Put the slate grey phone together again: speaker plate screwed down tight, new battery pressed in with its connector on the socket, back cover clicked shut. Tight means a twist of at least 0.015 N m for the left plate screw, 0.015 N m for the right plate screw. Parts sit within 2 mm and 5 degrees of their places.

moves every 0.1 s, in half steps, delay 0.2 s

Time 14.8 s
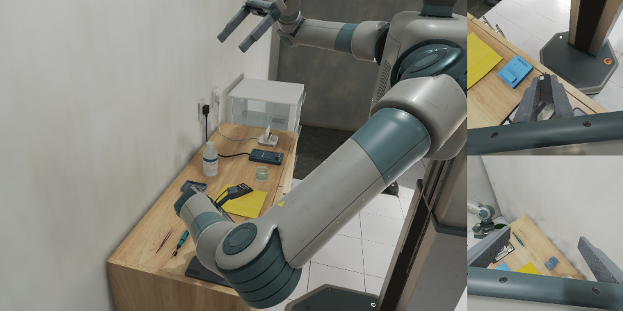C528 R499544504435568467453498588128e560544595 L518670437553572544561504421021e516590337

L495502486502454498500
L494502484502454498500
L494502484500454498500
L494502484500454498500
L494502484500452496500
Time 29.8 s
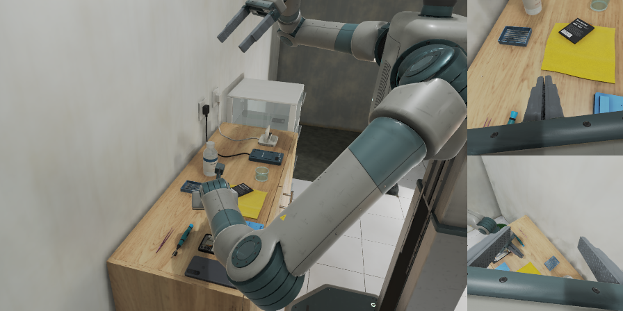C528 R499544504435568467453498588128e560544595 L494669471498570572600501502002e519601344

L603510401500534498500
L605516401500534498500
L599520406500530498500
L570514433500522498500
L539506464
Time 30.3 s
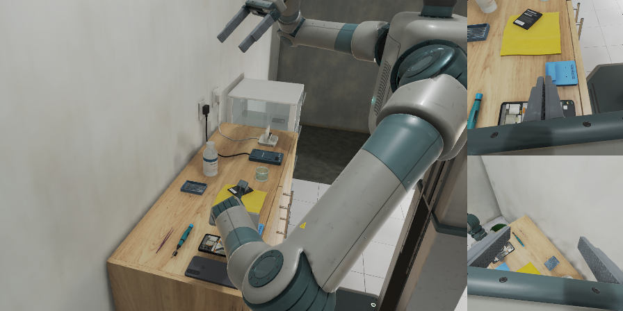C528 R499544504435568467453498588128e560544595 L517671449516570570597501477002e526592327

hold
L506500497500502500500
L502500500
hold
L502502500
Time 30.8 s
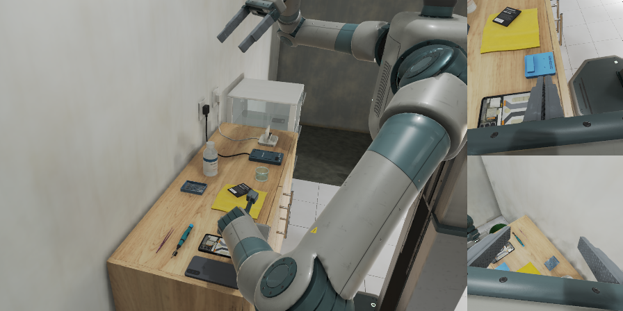C528 R499544504435568467453498588128e560544595 L519672446519570569596500474002e528591324

L500508502
L500516502
L500518502e495506511
L500520502
L500518502
L500516500
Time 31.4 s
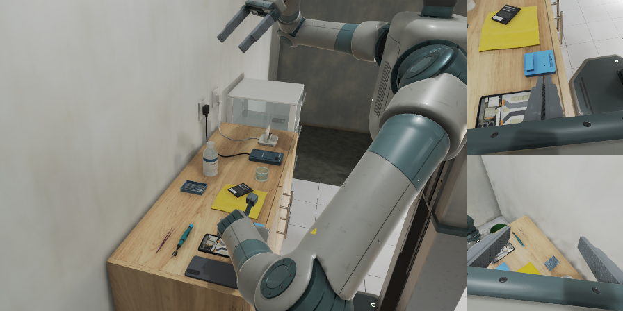C528 R499544504435568467453497588128e559544595 L519674446519570569596500474002e528592325

L502512500
L502506500
L502504500
L502502500
hold
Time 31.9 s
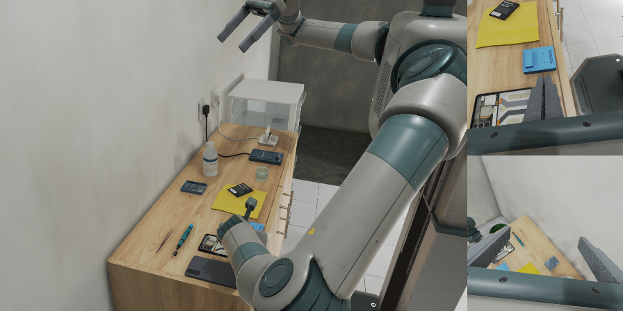C528 R499544504435568467453497588128e560544595 L519677446519569569596500474002e528594326

hold
hold
L504500500
hold
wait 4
L502502500
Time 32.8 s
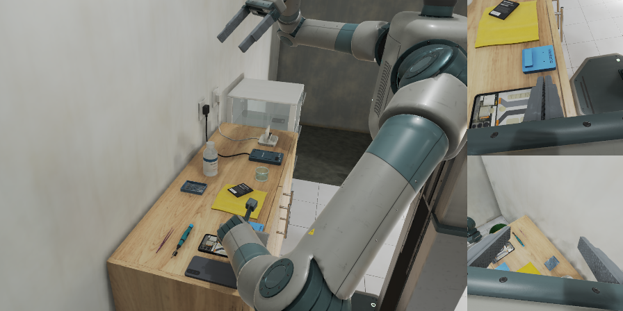C528 R499544504435568467453497588128e560544595 L519678446519569570596500474002e528594326

hold
hold
hold
L502500500
L502496500
L502494500
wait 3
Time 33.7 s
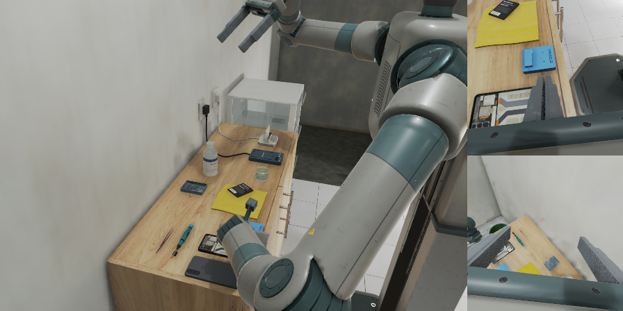C528 R499544504435568467453498588128e560544595 L519677446519570569596500474002e528593326

hold
hold
L500498502
L500500502
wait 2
L500500500
L502500500
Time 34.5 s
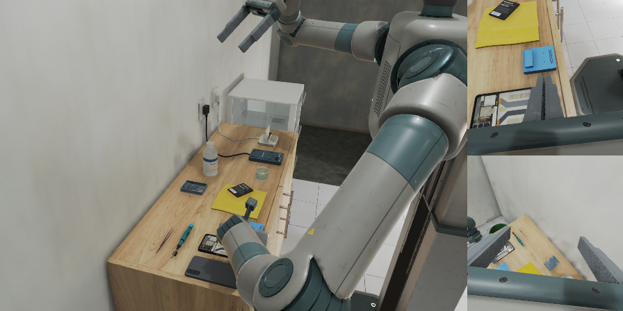C528 R499544504435568467453497588128e560544595 L519677447519570569596500474002e528594326

L504500500
L506498499
hold
hold
L502500500
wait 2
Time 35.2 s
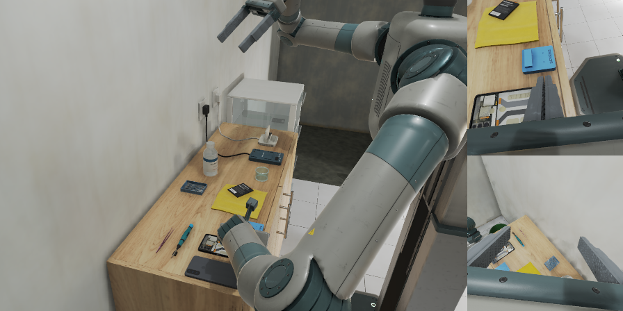C528 R499544504435568467453497588128e560544595 L519677446519570569596500474002e528594326

hold
L502500500
hold
L502500500500500500506
hold
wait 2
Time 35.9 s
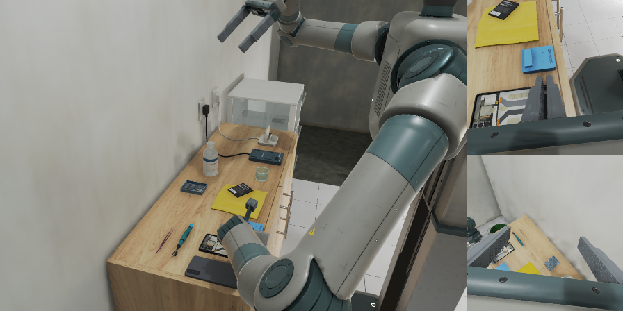C528 R499544504435568467453497588128e560544595 L519678446519569570596500474007e528594326

L502498500
hold
hold
hold
L502498500500500500497
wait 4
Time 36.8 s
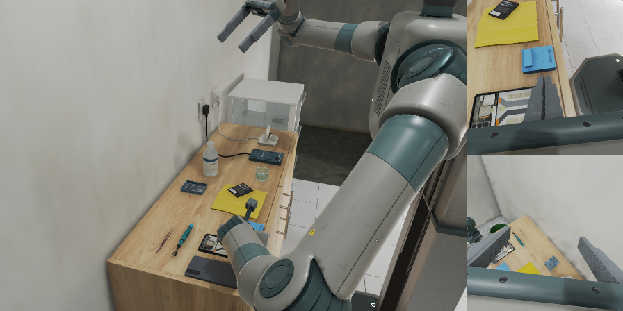C528 R499544504435568467453497588128e560544595 L519678446519569570596500474002e528594326

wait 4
L500500500
hold
hold
L502496500
L502492500
hold
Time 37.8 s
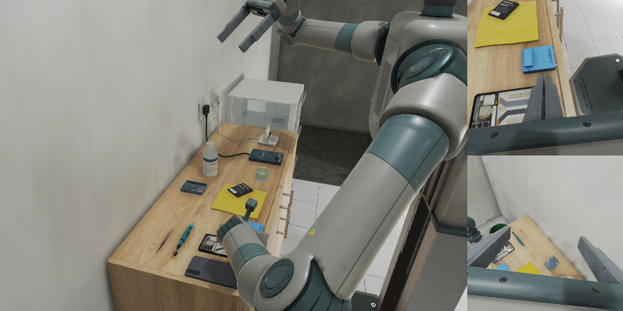C528 R499544504435568467453497588128e560544595 L519678446519569570596500474002e528594326

hold
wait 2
L500498502
L500500502
hold
hold
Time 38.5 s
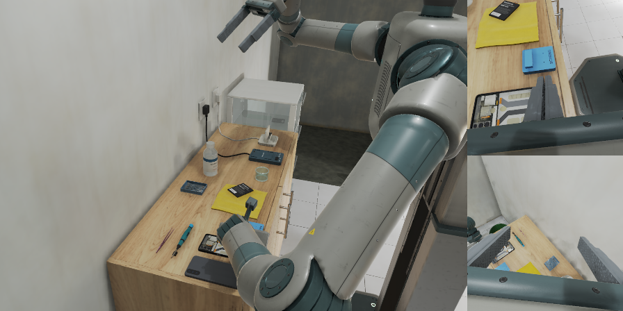C528 R499544504435568467453497588128e560544595 L519677446519569569596500474002e528593326

L502500500
hold
hold
L504500500
L506500499
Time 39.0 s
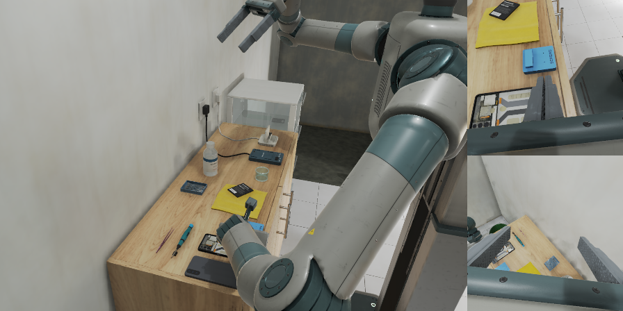C528 R499544504435568467453497588128e560544595 L519677446519569570596500474002e528594326

hold
hold
L502498500
hold
L500500500
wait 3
L502500500500500500506
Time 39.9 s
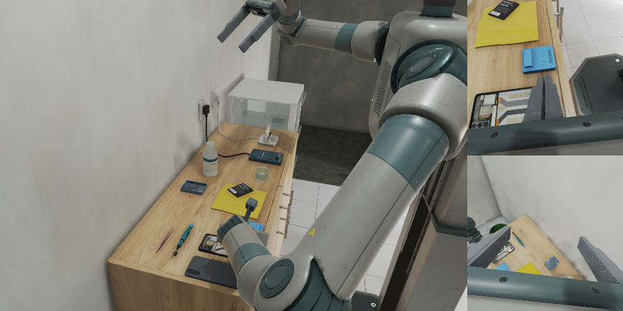C528 R499544504435568467453497588128e560544595 L519678446519569569596500474002e528594326

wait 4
L502498502
hold
L502496502
hold
hold
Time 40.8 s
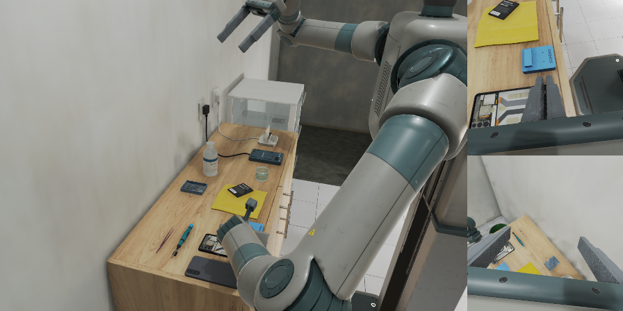C528 R499544504435568467453498588128e560544595 L519677447519569569596500474006e528594326

L502498500
hold
hold
L502498500500500502497
hold
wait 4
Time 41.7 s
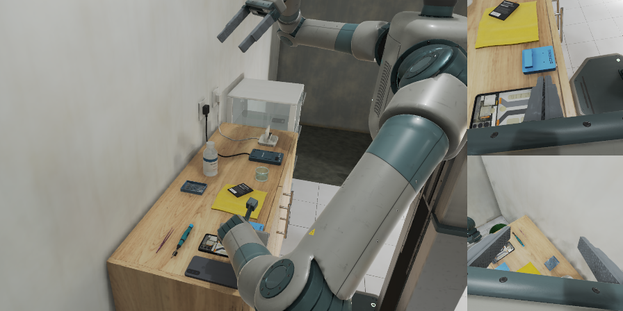C528 R499544504435568467453497588128e560544595 L519677447518569570596501474002e528594326

L502500500
hold
L502502500
hold
hold
hold
L502498500
L502494500
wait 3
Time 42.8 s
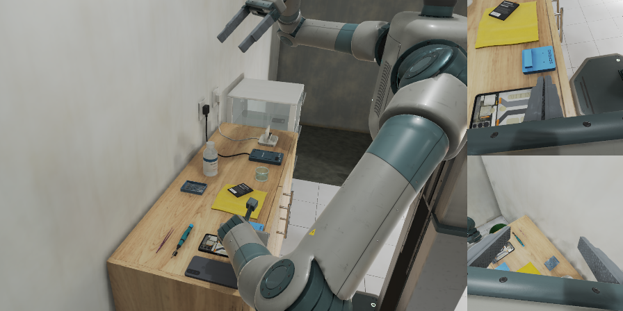C528 R499544504435568467453498588128e560544595 L519677446519569570596501474002e528594326

hold
R504540483496486502460
R507580467492472505460
R510614457491460507460
R511620455489458509460
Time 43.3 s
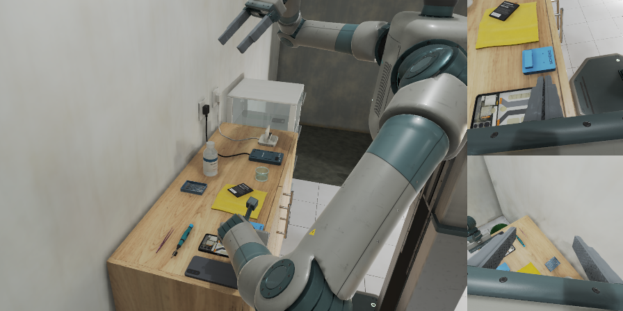C528 R499552501437566459445499583073e561550596 L519677446518569570596501474000e528593326

R513624452489456509465
R513624450489456509500
R513624450489456509500e564600500
R513622450487458509500
R513622452487458509500
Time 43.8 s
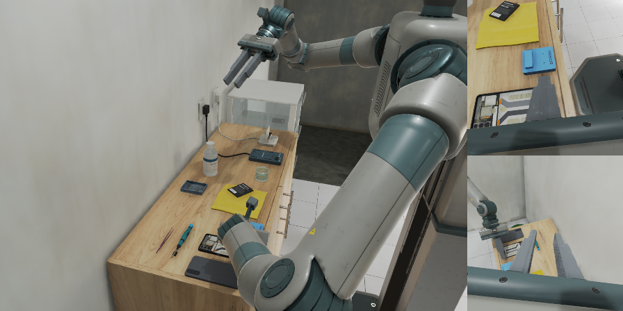C528 R501578491450559436421500562032e574574598 L519677446518569570596501474000e528593326

R515624454487458507500
R515622454489456507500
R515624454488456505500
R515622454486458505500
R515624454486458503500
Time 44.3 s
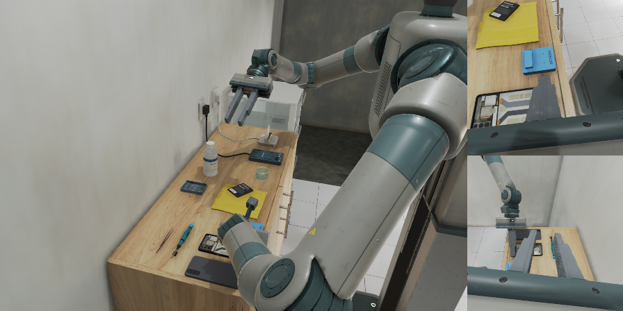C528 R504605481471550419406501534032e582591594 L519677447518569570596501474000e528593326

R518622456486458503500
R518622456488456503500
R518622458488456501500
R518622458488456501500
R518622458488456499500
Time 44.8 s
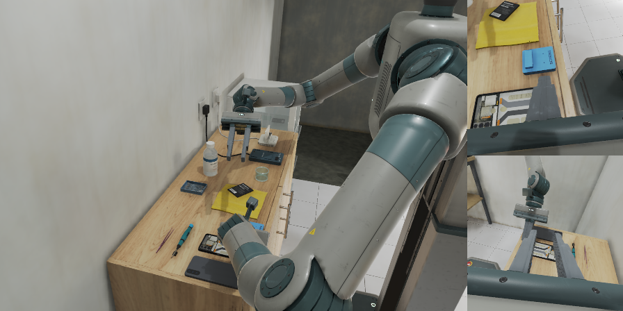C528 R507628473495542410400502506032e580607581 L519677446518570569596501474000e528593326

R518622460488458499500
R518622460488458499500
R518622462488458499500
R516618464488458501500
R515612466490460501500
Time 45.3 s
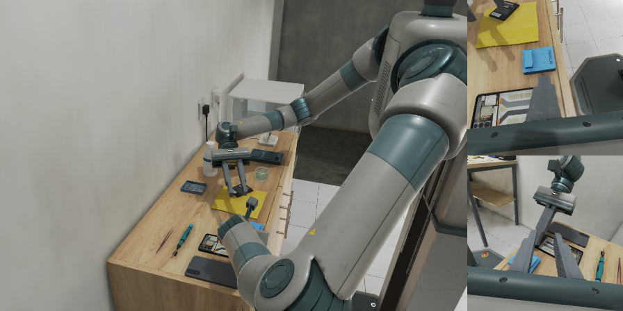C528 R510657464527532409404501472032e570618560 L519677446518570569596501474000e528593326

R513582475492470501500
R509546487
hold
hold
hold
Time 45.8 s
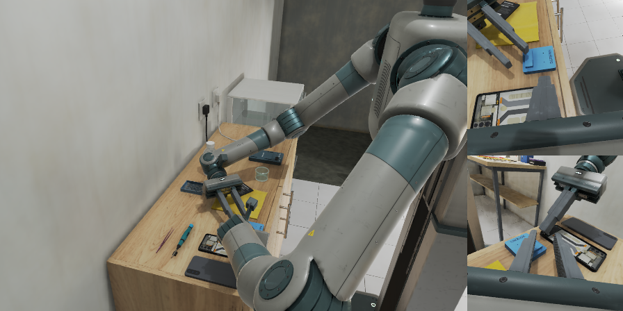C528 R512670459542527413410500457032e559619542 L519677446519569570596501474000e528593326

hold
hold
R502498500
R504496502
hold
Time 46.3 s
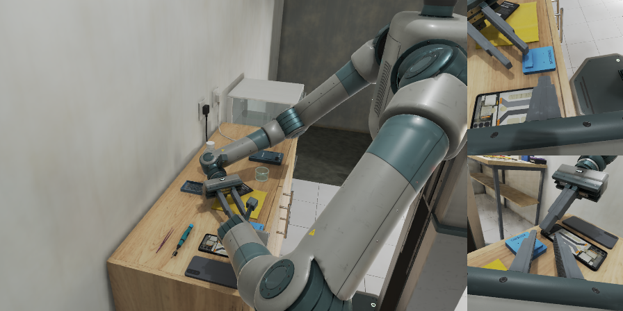C528 R512670459542528413410500457032e559619542 L519677446519569570596501474000e528593326

hold
hold
L498478500500500500513
L488460499500498500500
L451452497500488500500
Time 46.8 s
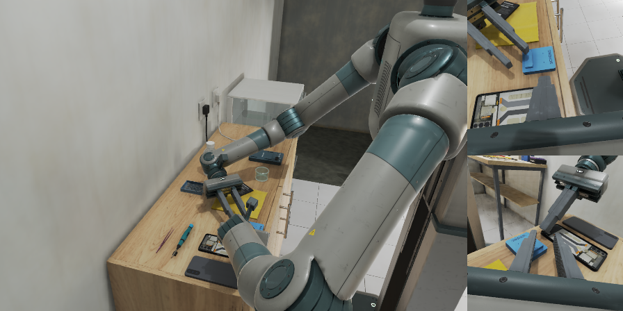C528 R512670460542528413410500457032e559619543 L519675446519569570596501474013e528593326

L413460495500480500500
L383468496500474500500e478478504
L369474497500472500500
L364478506500470500500
L365482518500468500500
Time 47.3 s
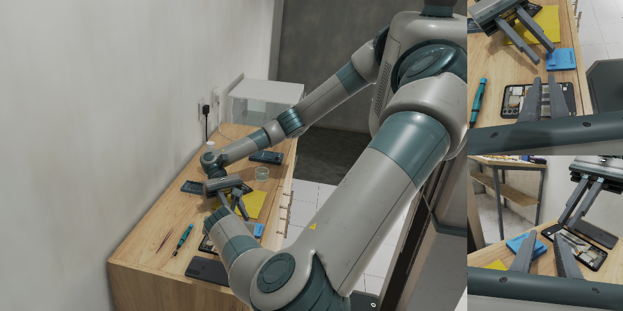C528 R512670460542528413410500457032e559619543 L502669445510569571599500487013e525588325

L371490537500468500500
L377494555500468502500
L387502576498468502500
L396506587498470502500
L405510598498472502500e452528603
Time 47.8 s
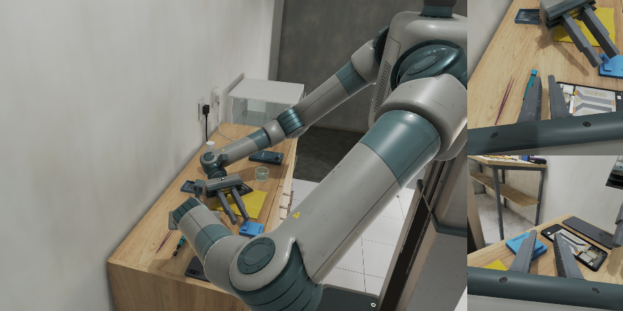C528 R512670460542528413410500457032e559619543 L472667454492569572599500511013e518590335

L412512601500472502500e457530609
L414514605500472502500
L420512601500474502500
L445508572500482502500
L472504539
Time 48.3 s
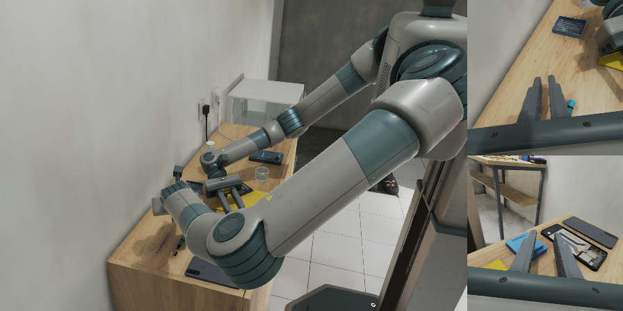C528 R512670460542528413410500457032e559620543 L455670473480569569596500528013e509596356

hold
hold
hold
hold
hold
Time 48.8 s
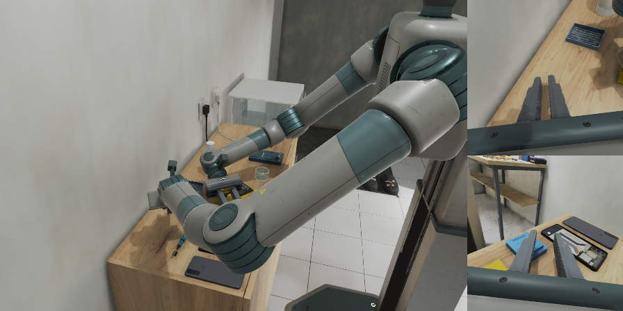C528 R512670460542528413410500457032e560620543 L451670478477569568595500532013e508598362

L495510531
L486522558
L483530570
L484532562
L492526537498498500500
L498522518
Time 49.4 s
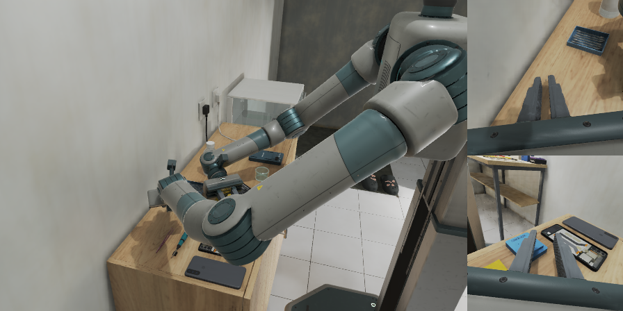C528 R512670460542528413410500457032e559620543 L448675487477569569595500532013e507601373

L500518504
L502516500
hold
hold
hold
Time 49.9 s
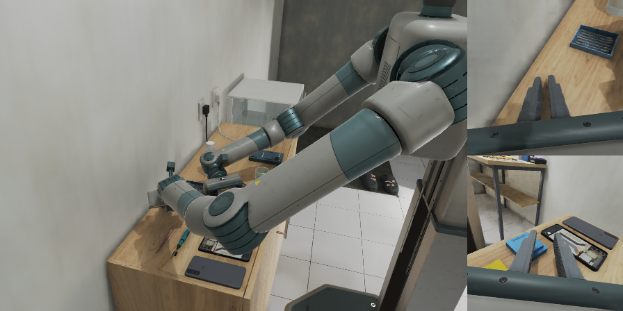C528 R512670460542528413410500457032e559620543 L447679490477570568595500532013e507602377

L502498500
L502494500
hold
hold
hold
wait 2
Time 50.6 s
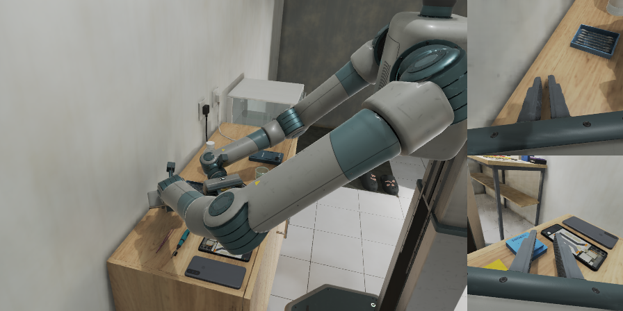C528 R512670460542528413410500457032e559620543 L447679490477570568595500533013e507602377

hold
L504498502
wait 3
L504496500500500500497
hold
L502496500500500500497
L502498500
L502498500500500500497
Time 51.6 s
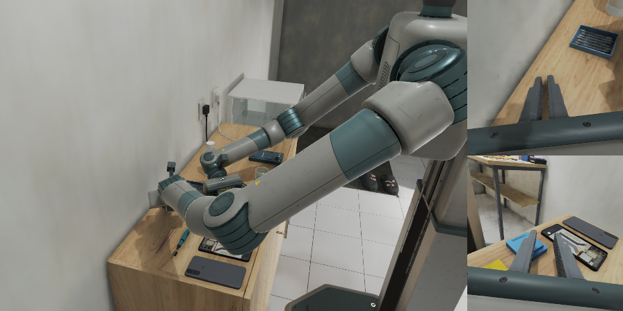C528 R512670460542528413410500457032e559620543 L447679490477570568595500533004e507602377

hold
hold
L504478498
L509460491500502500500
L529452467500508502508
